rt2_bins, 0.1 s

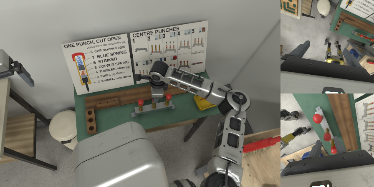R 485 -207 185, 1 0 -100, 95 -31 1, 44. L 472 254 540, 0 0 -100, 0 -100 0, 110. Base. Camera 102 -10 1024, 44 -14 -89, -31 -95 0

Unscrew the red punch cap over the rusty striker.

0 127 114 128 128 128 121 153 128 128 128 128 128 128 0 128 128 128
